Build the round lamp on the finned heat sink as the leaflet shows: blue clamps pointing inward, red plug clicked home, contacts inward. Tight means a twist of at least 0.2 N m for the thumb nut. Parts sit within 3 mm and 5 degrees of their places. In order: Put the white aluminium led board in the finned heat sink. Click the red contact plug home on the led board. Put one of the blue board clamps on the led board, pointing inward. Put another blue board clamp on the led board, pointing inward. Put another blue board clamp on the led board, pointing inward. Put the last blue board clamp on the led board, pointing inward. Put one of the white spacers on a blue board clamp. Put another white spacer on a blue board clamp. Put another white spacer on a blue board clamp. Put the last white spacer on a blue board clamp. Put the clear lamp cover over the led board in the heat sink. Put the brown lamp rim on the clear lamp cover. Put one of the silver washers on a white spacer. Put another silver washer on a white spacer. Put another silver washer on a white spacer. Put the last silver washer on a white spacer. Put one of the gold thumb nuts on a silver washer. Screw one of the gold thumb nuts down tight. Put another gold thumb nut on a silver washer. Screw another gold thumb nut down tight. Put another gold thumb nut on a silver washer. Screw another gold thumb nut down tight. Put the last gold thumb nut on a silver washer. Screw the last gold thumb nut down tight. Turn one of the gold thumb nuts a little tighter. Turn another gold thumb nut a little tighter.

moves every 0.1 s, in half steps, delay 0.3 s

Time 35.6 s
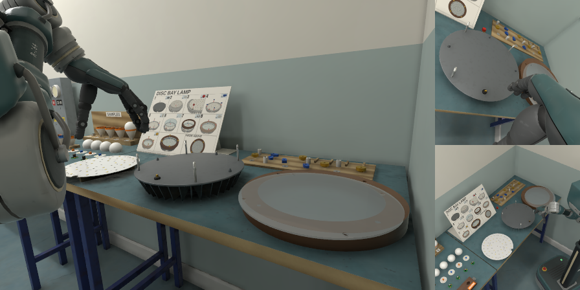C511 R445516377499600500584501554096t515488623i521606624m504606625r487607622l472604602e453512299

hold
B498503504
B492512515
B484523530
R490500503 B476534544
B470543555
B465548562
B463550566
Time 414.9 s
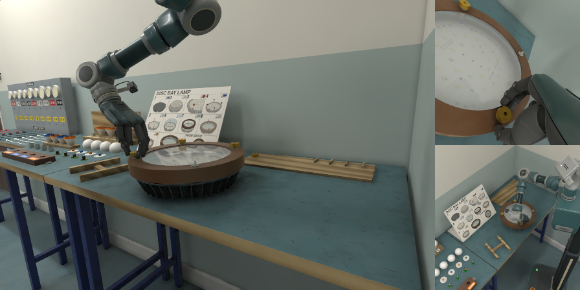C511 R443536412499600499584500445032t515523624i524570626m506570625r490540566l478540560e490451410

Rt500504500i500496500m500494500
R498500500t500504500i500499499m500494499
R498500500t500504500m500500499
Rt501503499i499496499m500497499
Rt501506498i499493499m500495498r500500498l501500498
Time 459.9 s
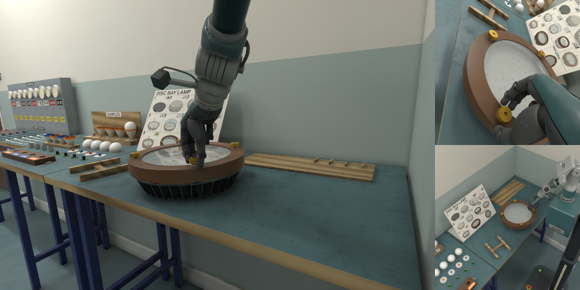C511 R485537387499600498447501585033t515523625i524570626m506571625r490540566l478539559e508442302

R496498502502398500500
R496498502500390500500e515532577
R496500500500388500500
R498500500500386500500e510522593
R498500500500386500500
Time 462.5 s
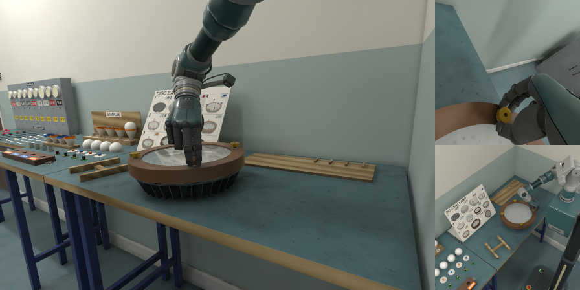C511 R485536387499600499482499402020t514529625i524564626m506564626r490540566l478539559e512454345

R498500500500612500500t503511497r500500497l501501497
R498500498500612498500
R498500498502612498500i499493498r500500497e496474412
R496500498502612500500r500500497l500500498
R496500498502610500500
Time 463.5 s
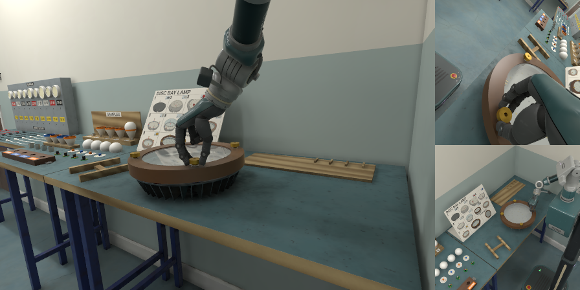C511 R485537387499600498424500565018t515530624i525563626m506563625r491540558l479540552e510445306

R496502500500544500500
R496500500500538498500
R496500500500536498500r500502499
R496500500500536500500
R496500500500534500500
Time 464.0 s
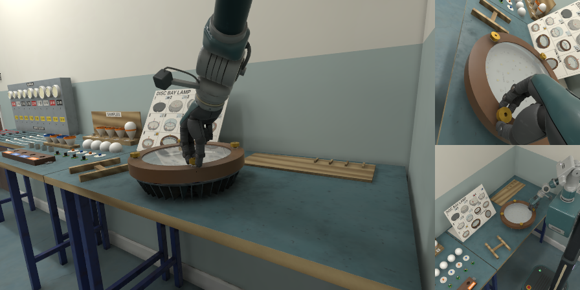C511 R485537387499600499458501591018t515530624i524563626m506563625r490541557l478541551e508441300

R496500500500534500500
R496500500500536500500
R496500500500540500500
R496500500500542500500
R498500502500546500500
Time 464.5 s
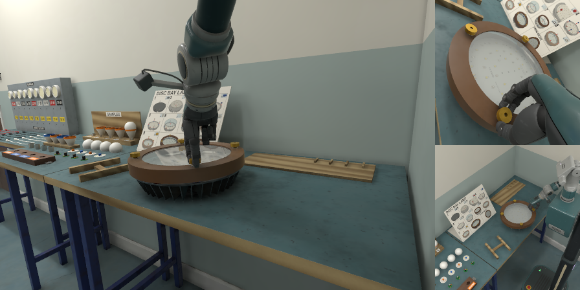C511 R485537387499600499489501599018t515530624i524563626m506563625r490543556l478542551e507441298

R498500502500552500500
R498500502500564498500t504511498e505524518
R498500502500576498500
R498500502500588500500
R498500502500596500500
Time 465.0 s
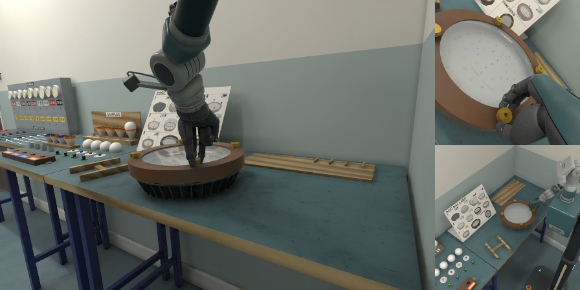C511 R484537387498600499532501595018t515529624i524562626m506563625r490543556l478542551e507446300

R498500502498598500500t503513496i499494498
R498500502498598500500
R498500502498598500500e487572571
R496500502498592500500
R496500502498558498500
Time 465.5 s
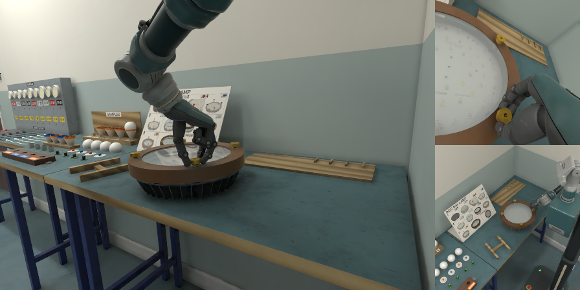C511 R485537387498600500592502540018t515529624i524562625m506563625r490543556l478542551e507464314

hold
Rt502511498
R498498500t502507499i499496499m499496499
Rt501505499i499497499m500497499
R496498498500496500500t500502499i500499500m500499500
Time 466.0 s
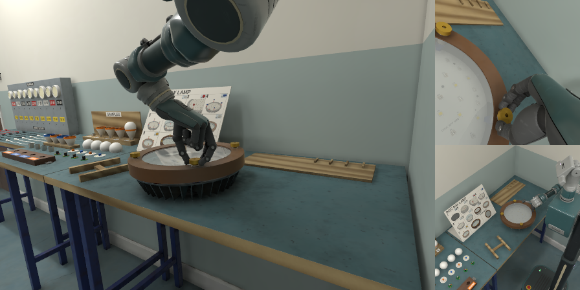C511 R485537387500600500599500488017t516530624i524562625m507564625r490543556l478542551e504473323

R494498498500486500500t500500499i500501500m501500500
R496498498500448502500t500499500i500501500m500501500
R496498498500410502500t500498500i500501500m500502500
R496498496500392500500t500498500i500502500m500503500
R498500498502386500500t499495500i500506500m500505500r500499501l500499501
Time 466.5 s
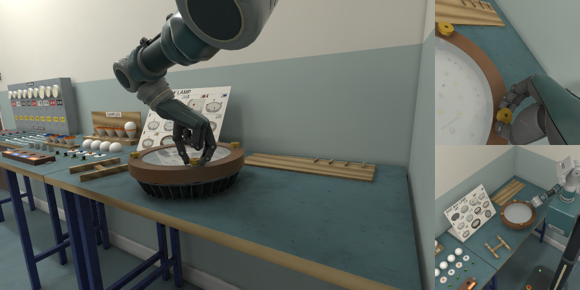C511 R484537387499600499600501498020t516529624i524563626m507565625r490543556l478542551e505470320

R498500500502386500500t499496500i500507499r500499502l501498503
R498498500500392500500i500505499r500498506l500498505
R498498500500406502500t499499500i500502500r500499504
R498498498502420502500r500497504
R498498500502436502500r500498503l500500502
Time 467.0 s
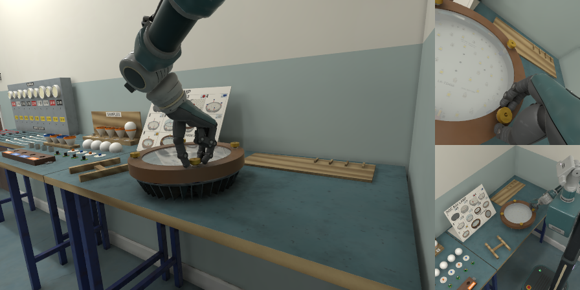C511 R484537387499600498556502582031t516524624i524570625m507570625r490542558l479540553e507448302

R500498500502450500500i500499500r500499503
R500498500502458500500l501500502
R498498500500462500500
R498500500500464500500r500501501l501500502
R498500500500466500500r500501501
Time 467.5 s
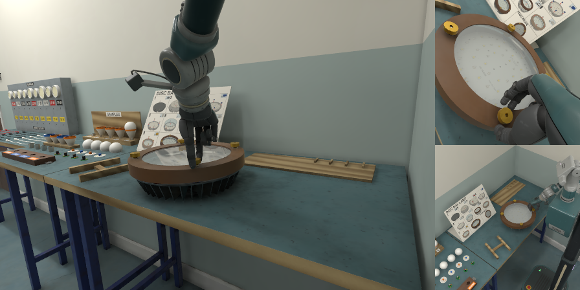C511 R484537387499600498497502600032t515523624i524571625m507570625r490539564l478539557e507441298

R496500500500466500500r500501501
R496500500500464500500r500500501e507496514
R496500500500460500500
R496498502502456500500
R494500500500444500500
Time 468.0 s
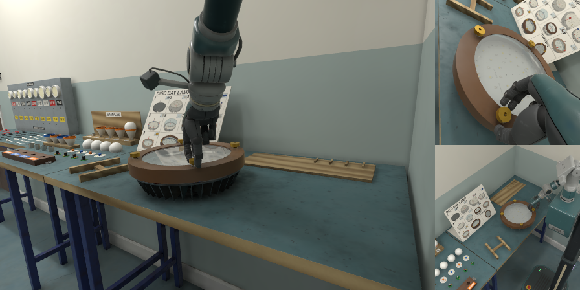C511 R485537387499600498465501594032t515523624i524570625m507570625r490540565l479539559e508441301

R494498500500432500500
R496498502500414502500
R496498502500398502500
R496498502502390500500
R496498502502388500500e513526585
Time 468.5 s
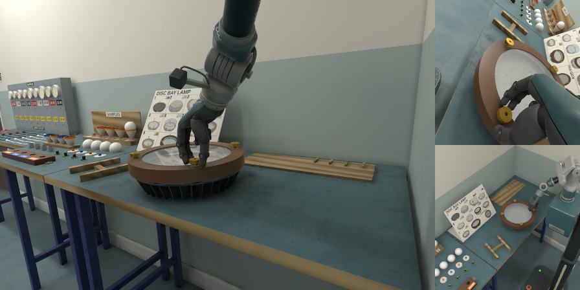C511 R485537387499600498423500564032t515523624i524570625m507570625r491540566l479539559e511445308

R498498500500386500500
R498498500500386498500
R498500498500388498500e501516584
R498500500498388498500
R498500500500386498500
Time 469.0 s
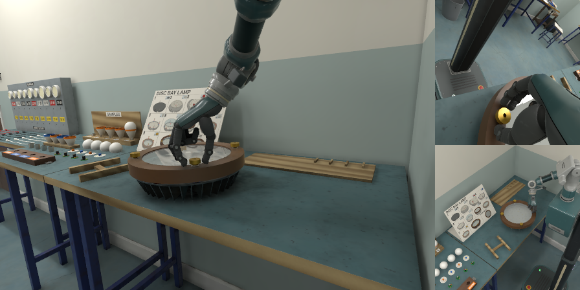C511 R485536387498600499405498468032t515523624i524570625m507570625r491540566l479539559e513452330

R496500500500386498500e494500560
R498500500500386496500
R498500500500394496500
R498500498500434498500
R498498500500476500500
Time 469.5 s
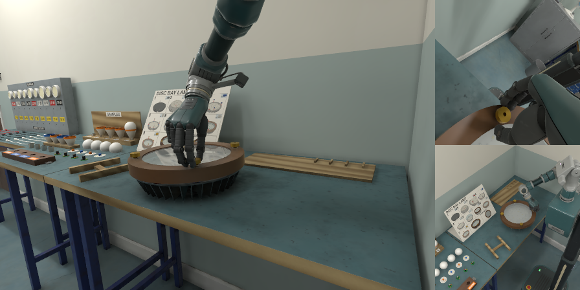C511 R484536387498600499480499402032t515523624i524570625m507570625r491540566l479539559e512453347

hold
R498500500
hold
hold
Rt500504500i500495500m500495500
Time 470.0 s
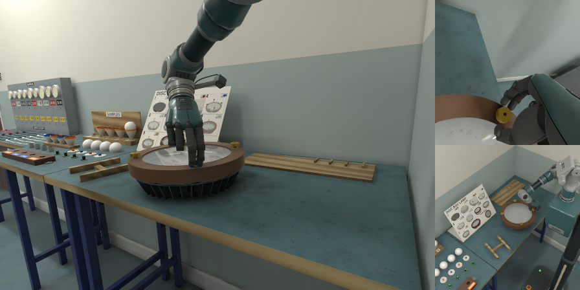C511 R485536387499600499520499402032t515523624i524570625m507570625r491540566l479539559e512453350

hold
Rt500504500i500495500m500495500
Rt500504500i500495500m500495500
Ri500494500m500495500
Rt500503500i499500500m500495500
Rt500501500i499498499m500499499
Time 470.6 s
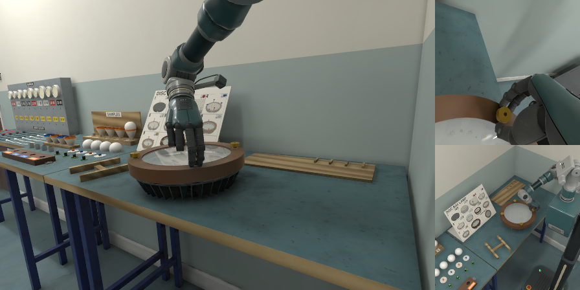C511 R485536387499600499520499402022t515528624i524565626m506565625r491540566l479539559e512453350

R498500502t500506498i499496498m500498498r500500499l500500499
Rt500509497i499493498m499496497r500500497l500500497
Rt500507498i499494499m499496498
R498498502500502500500t501507498m500495498r500500497
R496498500500506500500i499494498r500500497l501501498
R496498500500514498500t501508498i499493498l501501498
R498498502500524498500t501509498r499500497l501501498
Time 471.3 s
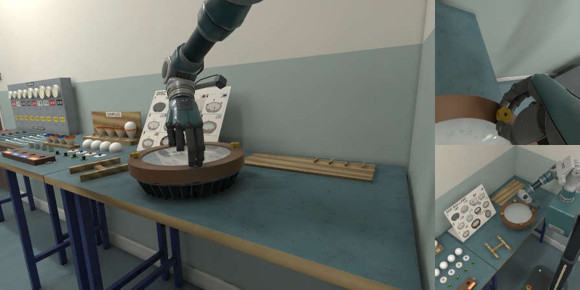C511 R485537387499600499520499402018t515530624i524564626m506563625r491540563l479539557e512453350

R498500500500548500500r499500497l500500498
R498500500500582500500t502509498m499494498l500500498e506498470
R498502500500606500500r500501498l500500498
R500502498500612500500
R498502498500612500500
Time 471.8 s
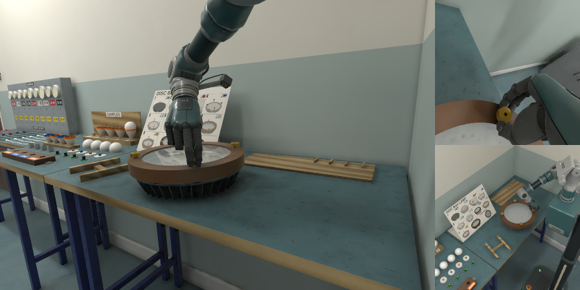C511 R485537387499600499491499400018t514530624i524564626m507563625r490540559l479540554e512454347

R498502498500614500500m500496499r500501499l500501499e505486426
R498502498500614500500
R498502498500612498500
R496502496500612498500r500501499l500501499
R496502496502612500500
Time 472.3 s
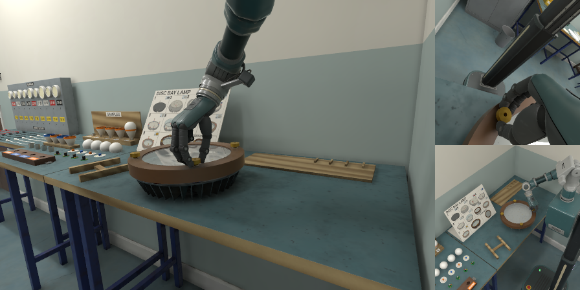C511 R485537387499600498409498458018t515530624i524563626m506562625r490541557l479541552e513452329

R496502496502604500500
R496502496500592498500r499501499
R494502498500578498500
R494502498500564500500
R494502498500552500500
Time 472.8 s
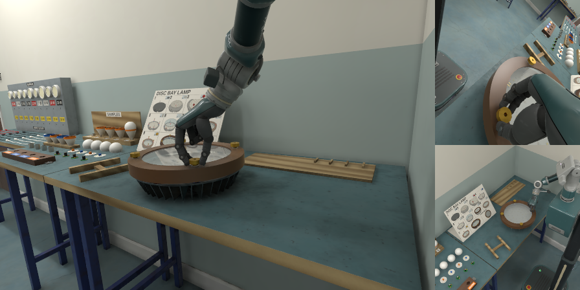C511 R485537387499600498415500553018t514530624i524563625m506562625r490542556l478542551e510445308

R494502498500546498500
R494502498500540498500
R494502498500536498500
R494502498500534500500
R494502498500534500500
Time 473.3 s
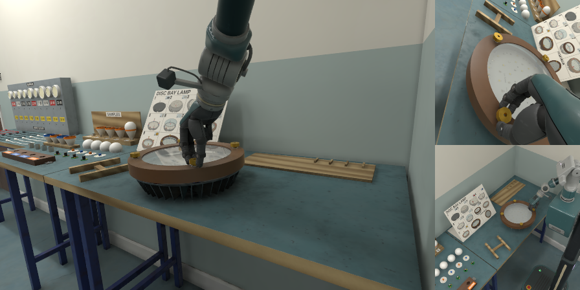C511 R485537387499600498455501589018t514530624i524563625m506562625r490543556l478542551e508441301

R494502498500534498500
R494502498500534498500
R494502500500536500500t503510497r500501500
R494502500498538500500
R494502500498544498500
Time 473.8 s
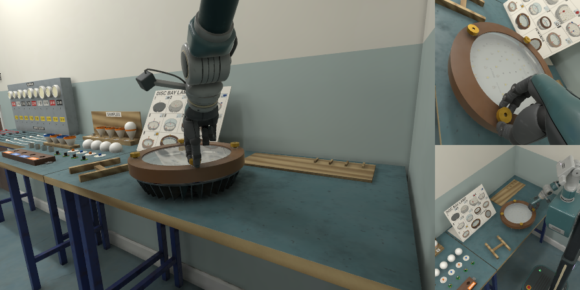C511 R485537387498600499486501599018t514530624i524563625m506562625r490543556l478542551e507441299

R494502500500548498500
R494500500500558498500e503518514
R494500500500570498500
R494502502500580498500
R494502502498590498500
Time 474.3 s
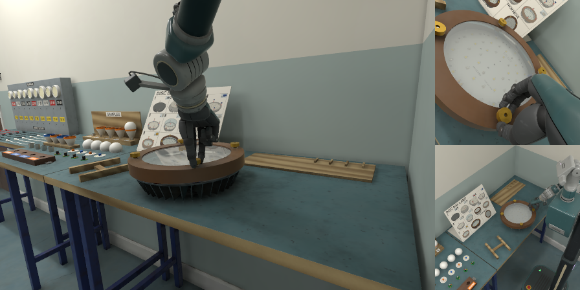C511 R485537387498600499526502597018t514530624i524563625m506562625r490543556l478542551e507445300

R494500502498598500500
R496500502498598500500t504510498e496576570
R496500504498598498500
R496500504498598498500
R494500502498576498500
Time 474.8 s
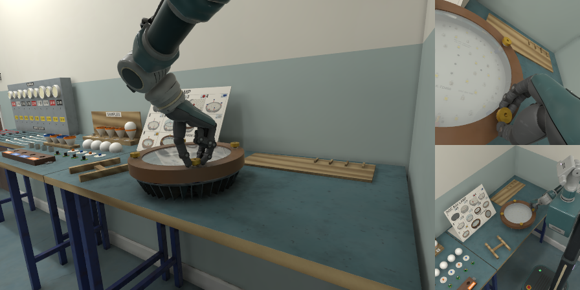C511 R485537387498600500588502548018t514530624i524563625m506562625r490543556l478542551e507461313

R494500502498538498500
hold
hold
R494498502498496500500t504508498i499496499m500497499
R494498500498484500500t501503500i500498500m500499500
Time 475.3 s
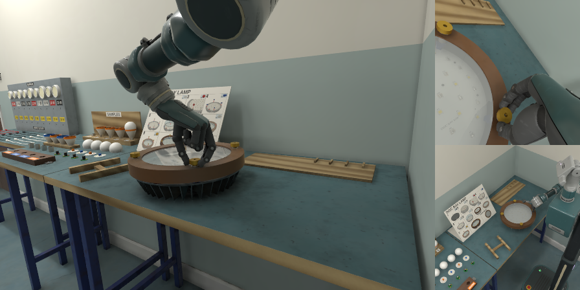C511 R485537387499600500599501488018t514530624i524563625m506562625r490543556l478542551e504473323

R496498500500446502500t500499500i500501500m500501500e516454465
R496498500502408502500t499498500m500501500
R496498500502390500500t500498500i500501500m500502500
R496498498500386500500t500497500i500502500m500502500
R496498498500388500500t500495500i500506500m500506500r500499501l500499501
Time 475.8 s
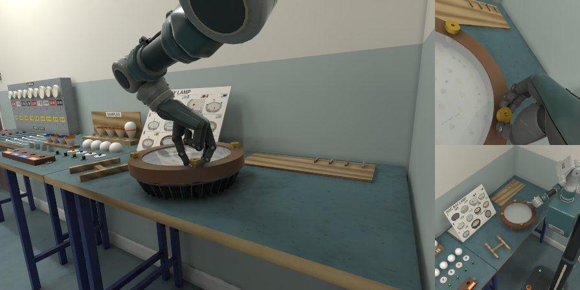C511 R484537387498600499599502515020t514529624i524565626m506564626r490543556l478542551e507465316

R496498498502392500500r500499502l500500503
R498498500502406502500t501498500r500498506l500499504
R500500498500422502500t501499500r500499504l501498506
R500500500502436502500r500499507
R500498502502448500500r500499505l500499502
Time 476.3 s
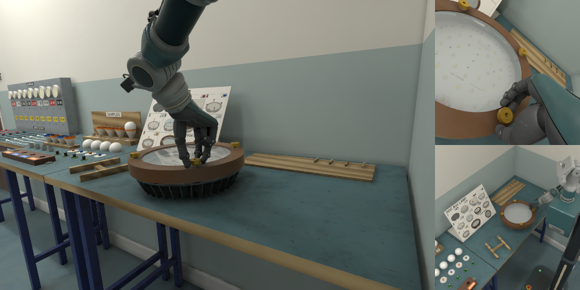C511 R484537387499600498540502592031t514524624i524570626m506570626r490542557l478542553e507445300

R498498500502458500500r500499503l500500502
R498500500500462500500r500500502
R498500500500464500500r500500501
R498500502500466500500
R496500500500466500500l501499501
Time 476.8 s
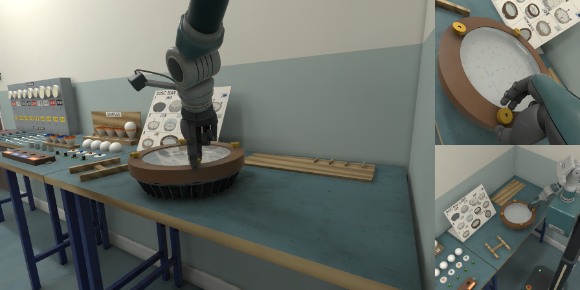C511 R484537387498600498490501599032t515523624i524570626m506571626r490540565l478540558e507441299

R494500498500464500500
R496498500500462500500
R496498500500456500500e507504518
R494500500500444500500
R496500502502432500500
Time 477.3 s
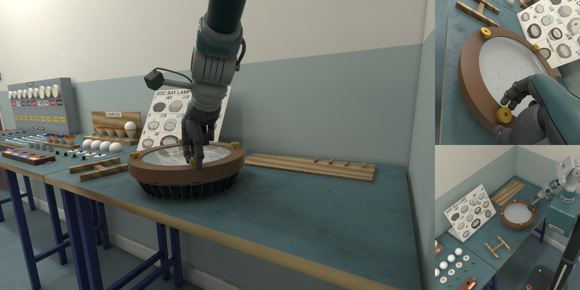C511 R485537386499600498458501591032t515523624i524570626m506571626r490540566l479539560e508441301

R496498502502414502500
R496498502502398502500e516528565
R496498502500390500500
R496498502500388500500
R496498500500388500500e508524589
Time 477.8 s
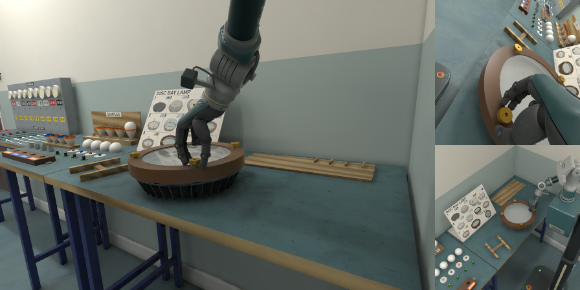C511 R485537387498600499412499548032t515523624i524570626m506571626r490540566l479539560e511446312

R498500498500386500500
R498500500500386498500e501512586
R498500500500386498500
R498498500500386498500
R498500500500386498500e494502562
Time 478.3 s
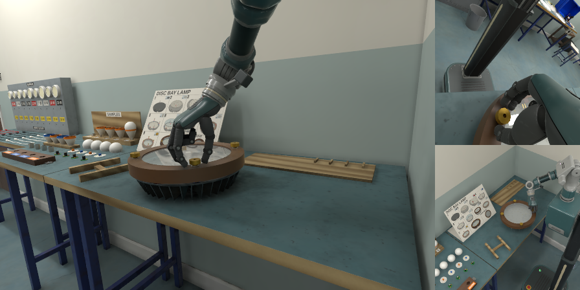C511 R484537387498600499414497449032t515523624i524570626m506571626r490540566l479539560e513452335

R498500500502388498500
R498498500502396498500
R496498500500434498500
R496500500500476498500
R498500500500496498500
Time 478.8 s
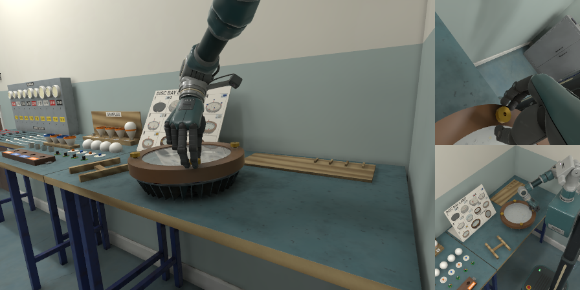C511 R484537387498600499500499400032t515523624i524570626m506571626r490540566l479539560e512453349

R498500500
Rt500502501i500496500m501496500
R498500500t500504501i500494500m501494500
R500500500t500505500i500494500
R500500500500504500500t500507500i500494500m500494500e502494500
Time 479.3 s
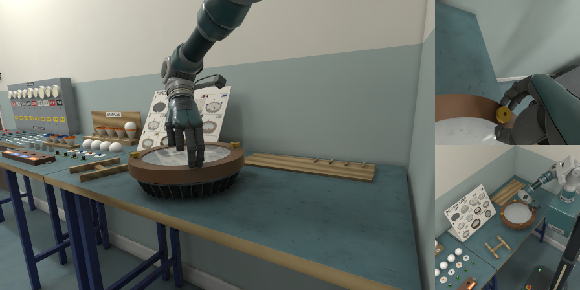C511 R484537387499600499520499402032t515523624i524570626m506570626r490540566l479539560e512453350

R498500500500510500500t500506499i500499499m500497499
R498498500500520500500t500505499m500499499
R498500500500534500500t500503499i499495499m500497499
R498500500500564500500t501506498i499492499m499494498r500500498l500500499
R500500498500596500500t502507498r500500497l501500497
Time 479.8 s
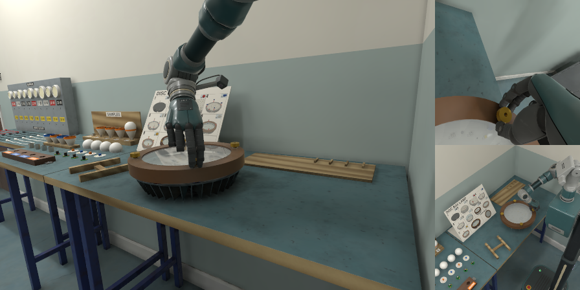C511 R485537387499600499509499400020t514530624i524566625m507565626r490540566l479539560e512452350

R500500498500610500500t502508498e505500450
R500502498500612500500t503510497i499493498m500495498r500500497l501501497
R500502498500614500500t503511497r500500497l501500497
R498500498500614500500t504512497i499493498m500495498e503488420
R498500498500614500500r500500497l500500498
